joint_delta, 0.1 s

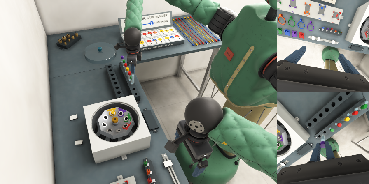R joints 113 54 -114 127 -83 80 -86, 602 -220 217, -2 -3 -100, -40 -92 3, 17. L joints 109 71 -94 123 103 -99 52, 608 375 351, 0 0 -100, 0 -100 0, 110. Torso joints 681. Base. Camera 854 606 947, -23 -65 -73, -95 31 2

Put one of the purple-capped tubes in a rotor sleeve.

R508427515446553546543497 L499500500500499501500500 T501 B500500500
